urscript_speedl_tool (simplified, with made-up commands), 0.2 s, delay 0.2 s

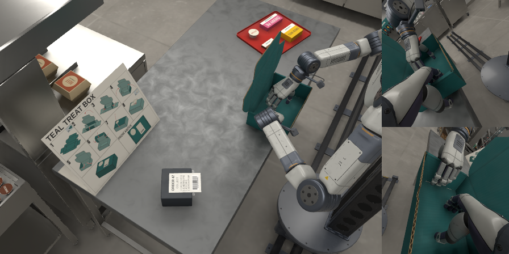R 396 1153 944, -1 100 0, -86 -1 -51, 67, tips 15 5 124, 21 88 125, 4 88 125, -12 88 122, -27 91 109. L 339 1146 795, 1 100 -1, -53 0 -85, 48, tips 15 -23 125, 21 -90 125, 4 -83 126, -13 -81 122, -28 -78 109. Base. Camera 2010, 0 81 58, 100 0 0

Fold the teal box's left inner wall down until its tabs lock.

right: speedl(in_tool([0.000, 0.000, 0.000, 0.00, 0.00, 0.00]), a=5)
right: rq_move(86)
right: set_thumb([0.000, 0.000, 0.000])
right: set_index([0.000, 0.000, 0.000])
right: set_middle([0.000, 0.005, 0.002])
right: set_ring([0.000, 0.000, 0.000])
right: set_little([0.000, 0.000, 0.000])
left: speedl(in_tool([0.001, 0.008, 0.000, 0.00, 0.00, 0.00]), a=5)
left: rq_move(134)
left: set_thumb([0.000, 0.000, 0.000])
left: set_index([0.000, 0.023, 0.000])
left: set_middle([0.000, 0.000, 0.000])
left: set_ring([0.000, 0.000, 0.000])
left: set_little([-0.001, -0.019, 0.000])
set_base([0.000, 0.000, 0.00])
